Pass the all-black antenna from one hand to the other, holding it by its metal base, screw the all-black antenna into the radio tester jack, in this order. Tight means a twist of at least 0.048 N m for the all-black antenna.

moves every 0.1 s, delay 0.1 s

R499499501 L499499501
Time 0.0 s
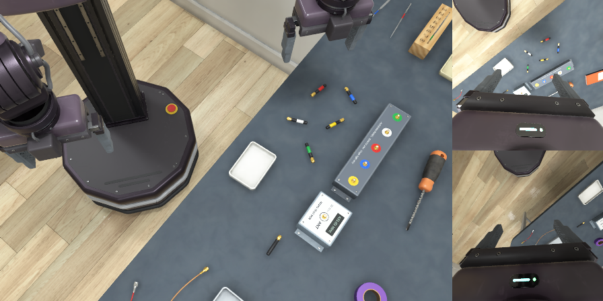C567 R435645311500600500598500522110e371540348 L538648363500600500597500523110e518558433

hold
L499501501499500500500
L500503502498499501500
L500506502498499503500e507511503
L500510502497499504500e510517504
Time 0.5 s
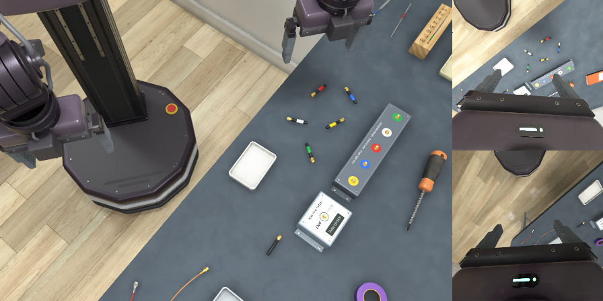C567 R435645311500600500598500522110e371540348 L538649363499600499597501523110e518559434

L500514501496498505500e510520506
L500516500496498506500e511523506
L497520498496499507500e512526505
L494524496495500507500e513531503
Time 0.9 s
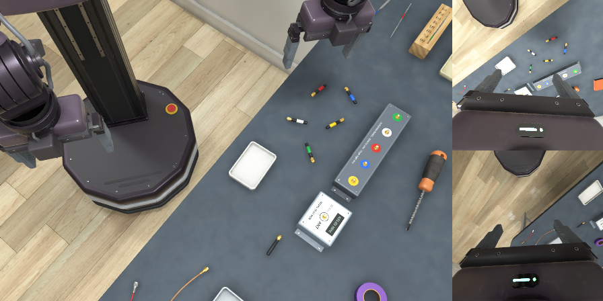C567 R435645311500600500598500522110e371540348 L539654364492600494596509525110e522567437

L491526493495502508500e514535501
L486528489495503509500e514536496
L482530485496504508500e514538491
L478531481496506507500e513539487
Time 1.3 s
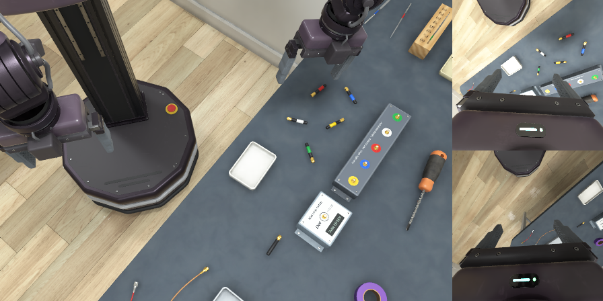C567 R435645311500600500598500522110e371540348 L535667360478597487594525522110e528581438

L475530477496508507500e512537481
L472528474497510506500e511533473
L469525472497512504500e509528469
L468522471497514503500e507526467
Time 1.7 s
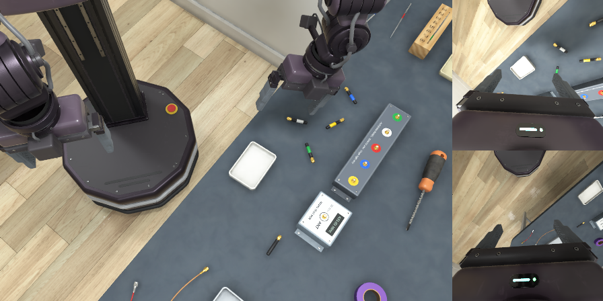C567 R435645311500600500598500522110e371540348 L525681350466593485593536509110e533597430

L470519471498515500500e505522462
Re503501498 L473514471498515498500e503513458
L477510472498516496500e501503458
L482507474499516493500e498500458
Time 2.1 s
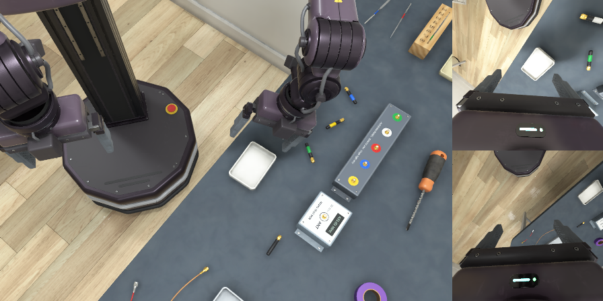C567 R435645311500600500598500522110e371540348 L512690336461592490592537486110e535606414

R498499501 L487503476499516492500e496495459
L492500478499515491500e495492461
L499497479499514489500e492486465
L503495482499512488500e492483469
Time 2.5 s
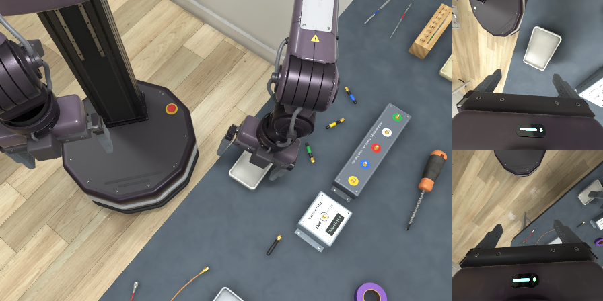C567 R435645311500600500598500522110e371540348 L507692326469595497590528466110e534604397

L506492483499511488500e492484473
L508491485499510489500e490484475
L510490486499508490500e490485478
L510489488499506491500e492487484
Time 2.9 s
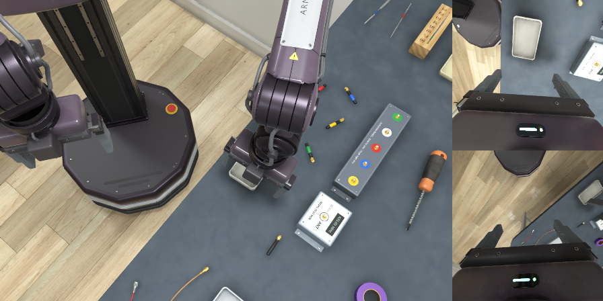C567 R435645311500600500598500522110e371540348 L509690317488599500584511447110e530596385

L508491492500505493500e493489487
L506492495500503495500e494490490
L504495497500502496500
L501497499
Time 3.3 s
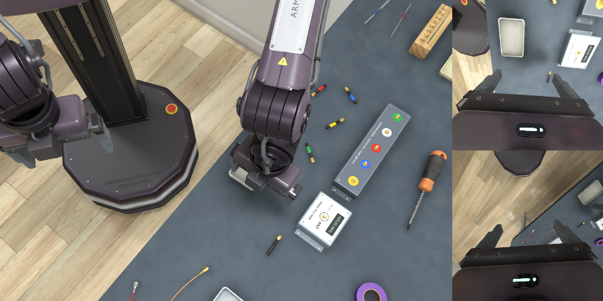C567 R435645311500600500598500522110e371540348 L514686312498600500581502441110e527591380

hold
hold
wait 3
L497499502
hold
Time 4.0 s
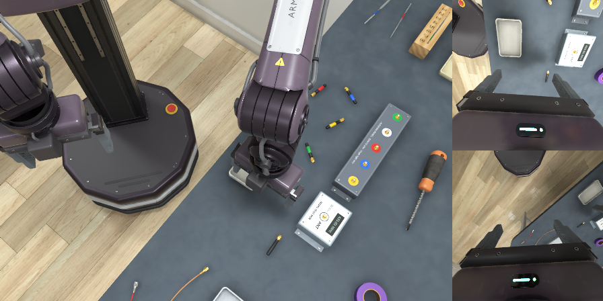C567 R435645311500600500598500522110e371540348 L514686312500600500580500440110e527590380

hold
L500499499499500500460
L503505490499500500460
L507513478500500500460
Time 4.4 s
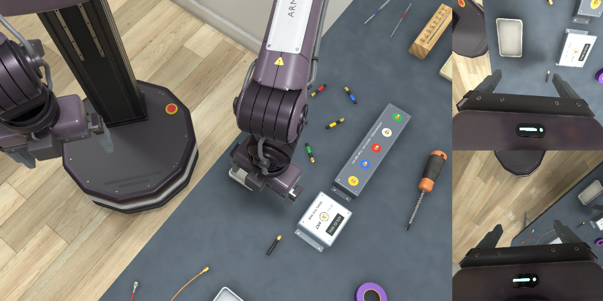C567 R435645311500600500598500522110e371540348 L514686312500600500580500440110e527590380

L510521466
L512526459500499500460
L512531461499499500460
L510534467499500499460
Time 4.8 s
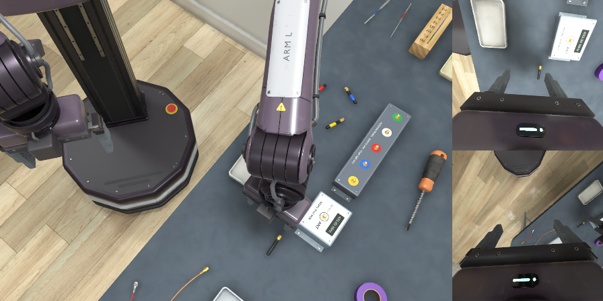C567 R435645311500600500598500522110e371540348 L519695298499600501581501441067e519595366

L506531482499500499460
L501525495
L500514502
hold
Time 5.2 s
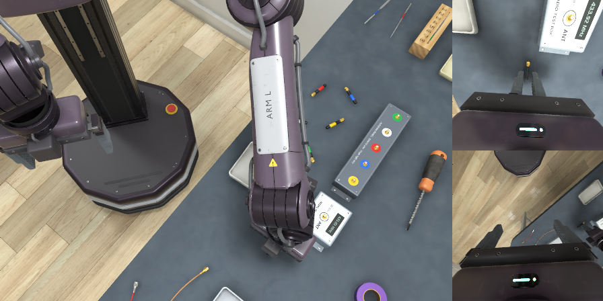C567 R435645311500600500598500522110e371540348 L522709288500600500581501441013e509606355

hold
hold
hold
hold
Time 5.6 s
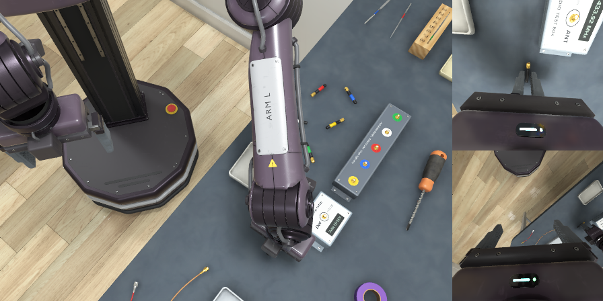C567 R435645311500600500598500522110e371540348 L522710288500600500581500441013e509607355

L498504501500501500500
L497509501
L497510501
L499506501
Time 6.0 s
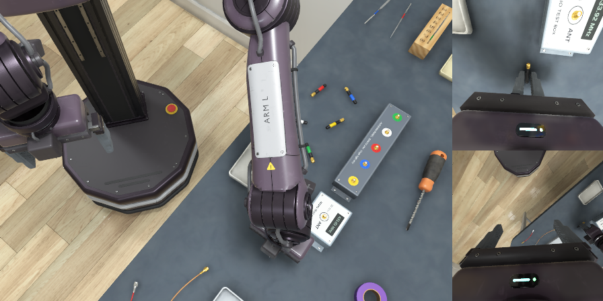C567 R435645311500600500598500522110e371540348 L522712288500600500580500440013e508608355

L499502502
L497500503
L494499505
L492498507500499499500
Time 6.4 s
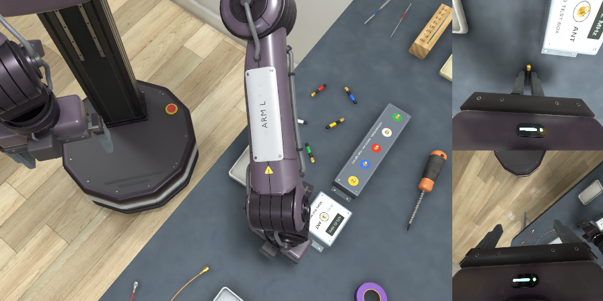C567 R435645311500600500598500522110e371540348 L521714288500600500580500440013e507609354

L488498510e505495503
L485499511500498500500e505494504
L485499512e506496504
L484499511500498500500e505499505
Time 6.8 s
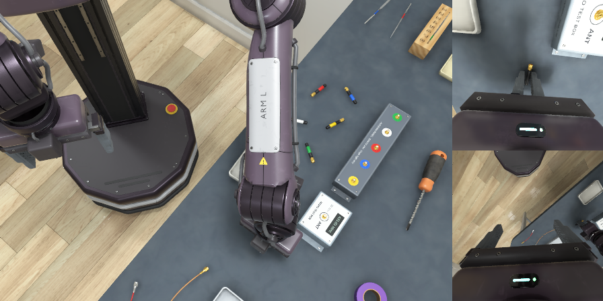C567 R435645311500600500598500522110e371540348 L517714292500600500581500442013e511607357

L485499511
L487498509500499500500
L489498507500499500500
L492499506500499500500
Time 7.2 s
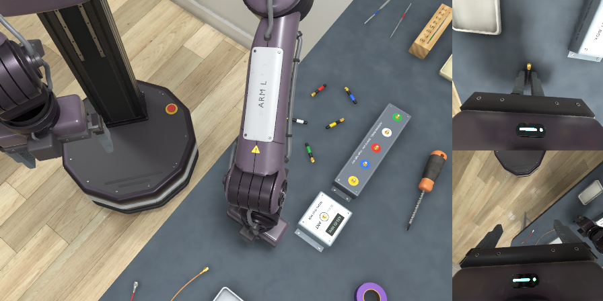C567 R435645311500600500598500522110e371540348 L511714296500600500583500444013e514606360

L495499504
hold
hold
hold
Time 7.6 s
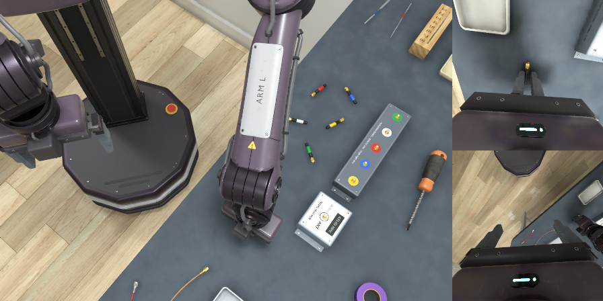C567 R435645311500600500598500522110e371540348 L509714297500600500583500445013e515605361

L496499504500502500500
L492499507500504500500
L489499510500503500500
L485499513500502500500
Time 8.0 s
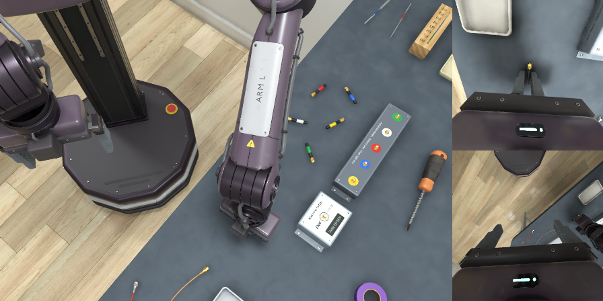C567 R435645311500600500598500522110e371540348 L508714298500600500582500443013e516605362

L483499515
L482499516
L482499516
L481499516500501500500
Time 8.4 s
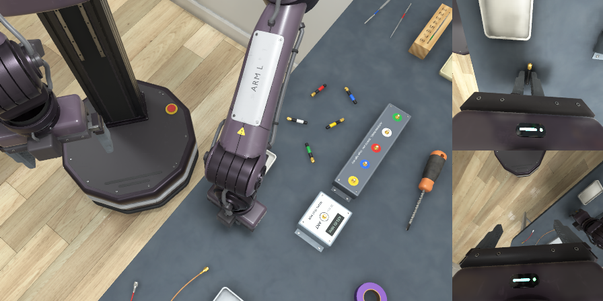C567 R435645311500600500598500522110e371540348 L501714304500600500581500441013e518605365

L483499515500505500500
L485500513500510500500
L488500510500517500500e498496496
L491499508501523500500
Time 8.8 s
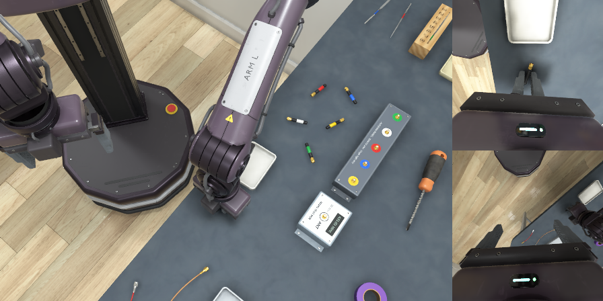C567 R435645311500600500598500522110e371540348 L493714310500600499576499435013e520604367

L494498504500529500500
L497499503500532500500
L499499502500533500500
L498499501500534500500
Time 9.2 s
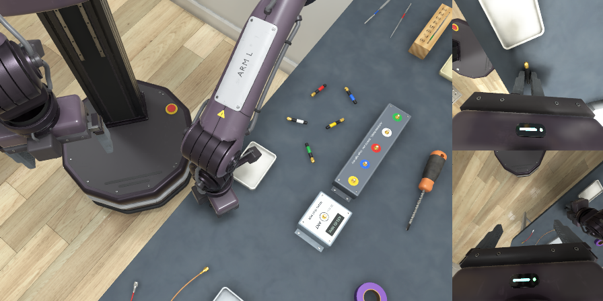C567 R435645311500600500598500522110e371540348 L491714312500600500542500409013e520602366

L499499501500534500500e498499497
L499499500500533500500
L499499501500531500500
L499499501500528500500e500504499
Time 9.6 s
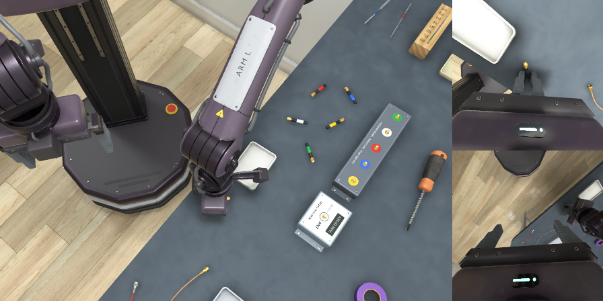C567 R435645311500600500598500522110e371540348 L491714312500600500498500400013e519600365

L499499501500522500500
L500497501500516500500
L499484500499509500500
L500471501498501501500
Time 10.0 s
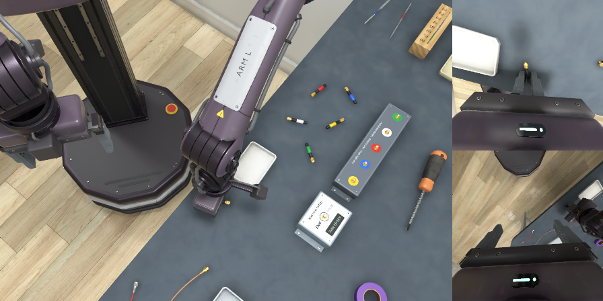C567 R435645311500600500598500522110e371540348 L491714312500600500458500409013e519600366

L506468503492490505500
L512472504485481509500
L515480505481478511500
L516485503480477512500
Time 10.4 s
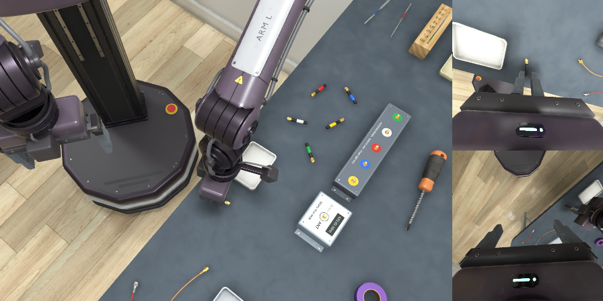C567 R435645311500600500598500522110e371540348 L493703313495599491465490407013e528596380

L516487503481477512500
L515487502481477512500
L516487503481477511500
L517486504481477511500
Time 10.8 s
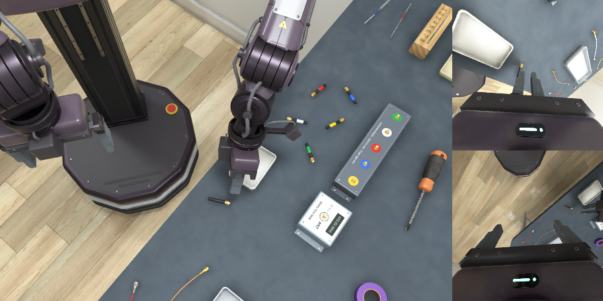C567 R435645311500600500597500522110e371540348 L501696314487590459503459409013e535601409

L518486505480477512500
L519486505480477512500
L520485505480477512500
L520485505480477511500
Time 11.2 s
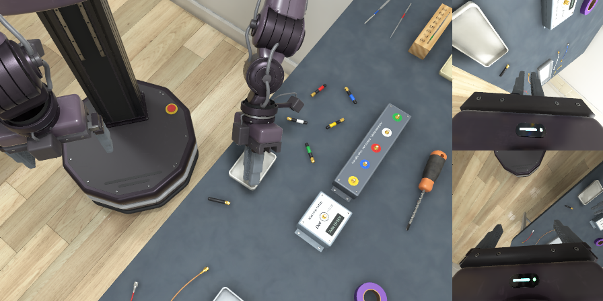C567 R435645311500600500598500522110e371540348 L510690316494569428546438437013e533603429

L520485505480477511500
Re502502499 L519485506481478511500e502497494
L516488506484482509500
L511492504488487507500
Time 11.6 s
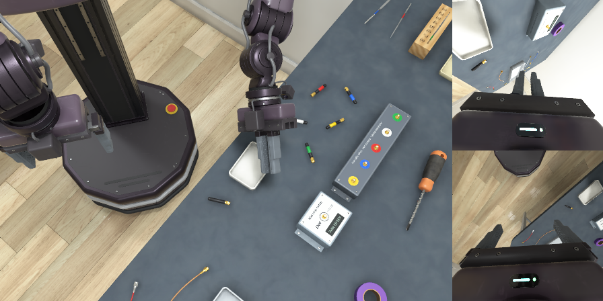C567 R435645311500600500598500522110e371540348 L520683318513546412573435477013e532602434

L506494501493493503500
L500497501
hold
L498499501500500500500
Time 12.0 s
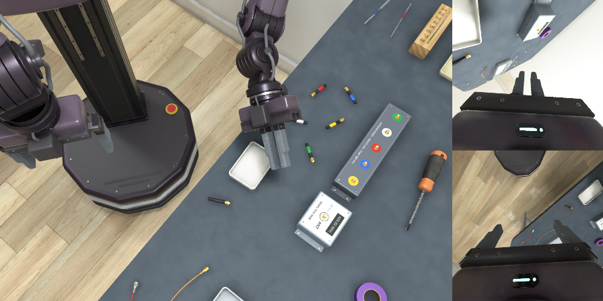C567 R435645311500600500598500522110e371540348 L523681319521537409579438494013e533603431

R500500501500501499460
R507506501500507497460
R515513501500515495460
R523519501500522493460
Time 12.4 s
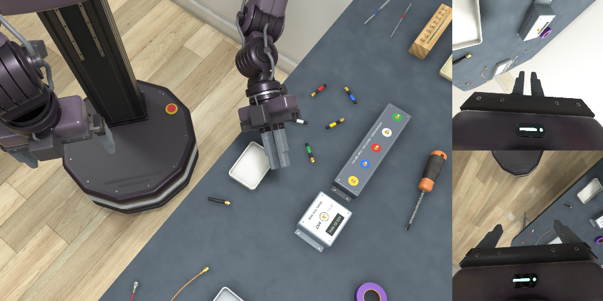C567 R437646311502600500598498518105e371541346 L523681320521537409579438494013e533603431

R528522500501526491460
R530523500501528490460
R530524500501528489461
R530524501502528489500
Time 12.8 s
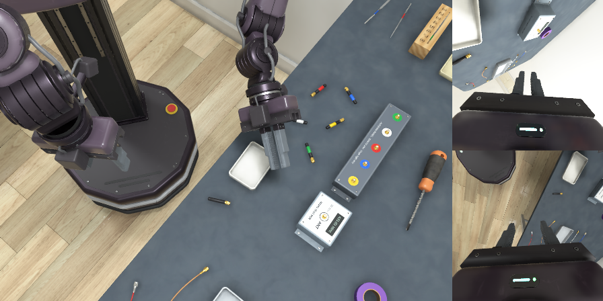C567 R449656311514599499597486480047e373550337 L523681319521537409579438494013e533603431

R529523501503528489500
R529523501504527489500
R530523500505527488500
R531523500506527488500
